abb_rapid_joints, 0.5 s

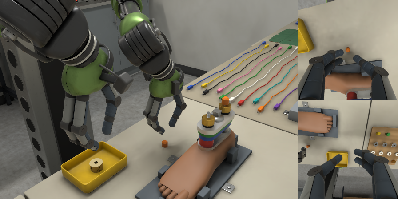R joints 14 14 87 40 -112 79, 528 -265 192, 0 0 -100, 15 -99 0, 28, tips 0 -23 146, 12 22 147, -12 23 146. L joints -38 20 58 -35 -93 -65, 484 -21 69, -1 -4 -100, 27 96 -4, 24, tips 0 21 145, 12 -20 146, -12 -20 147. Torso joints 843. Base. Camera 865 -500 464, -60 65 -47, 75 66 -4
T_ROB_R: MoveAbsJ [13.9,13.8,87.0,39.9,-112.5,79.3], vmax, fine, tool0;
T_ROB_R: g_MoveTo 28.4;
T_ROB_R: Set_thumb [0.0,-23.1,145.8];
T_ROB_R: Set_index [11.5,22.1,146.7];
T_ROB_R: Set_middle [-11.5,22.6,146.5];
T_ROB_L: MoveAbsJ [-38.1,19.7,58.1,-34.6,-93.4,-65.1], vmax, fine, tool0;
T_ROB_L: g_MoveTo 23.9;
T_ROB_L: Set_thumb [0.0,21.1,145.2];
T_ROB_L: Set_index [11.5,-19.6,146.3];
T_ROB_L: Set_middle [-11.5,-20.3,146.5];
Set_torso [843.1];
Set_base [0.0,0.0,0.0];

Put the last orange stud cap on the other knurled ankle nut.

T_ROB_R: MoveAbsJ [13.9,13.8,86.9,39.9,-112.5,79.3], vmax, fine, tool0;
T_ROB_R: g_MoveTo 27.9;
T_ROB_R: Set_thumb [0.0,-22.7,145.3];
T_ROB_R: Set_index [11.5,22.0,146.8];
T_ROB_R: Set_middle [-11.5,21.9,146.7];
T_ROB_L: MoveAbsJ [-38.0,22.5,48.6,-34.6,-87.7,-61.3], vmax, fine, tool0;
T_ROB_L: g_MoveTo 24.0;
T_ROB_L: Set_thumb [0.0,21.4,145.2];
T_ROB_L: Set_index [11.5,-19.6,146.1];
T_ROB_L: Set_middle [-11.5,-20.4,146.5];
Set_base [0.2,-0.1,0.0];
